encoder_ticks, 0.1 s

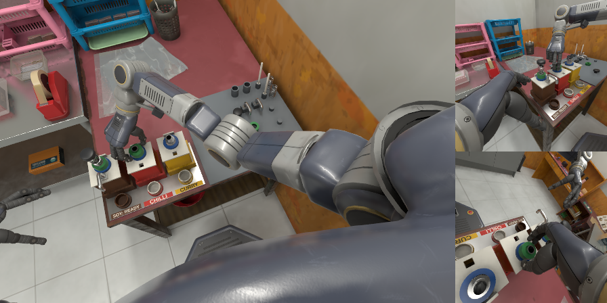R joints -26 54 -9 34 44 -90 -92, 476 131 153, -1 -1 -100, -53 85 0, 47, tips 15 16 125, 24 78 126, 6 78 125, -10 40 66, -21 39 59. L joints 97 23 -45 81 79 -102 -50, 349 374 192, 4 -61 -79, -92 28 -26, 96, tips 15 12 123, 21 -106 124, 4 -106 125, -13 -107 122, -28 -104 102. Torso joints 698. Base. Head -22 64. Camera 90 -21 763, 40 -16 -90, -37 -93 0
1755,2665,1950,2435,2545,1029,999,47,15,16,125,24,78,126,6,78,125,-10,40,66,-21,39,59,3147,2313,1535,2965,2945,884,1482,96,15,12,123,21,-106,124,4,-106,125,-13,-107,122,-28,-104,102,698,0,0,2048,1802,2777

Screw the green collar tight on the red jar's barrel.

1740,2747,1933,2288,2556,1009,862,37,15,20,125,24,73,126,6,74,125,-10,40,65,-21,39,60,3147,2313,1535,2964,2946,884,1482,96,15,12,123,21,-106,124,4,-106,125,-13,-107,122,-28,-104,102,698,0,0,2048,1802,2777
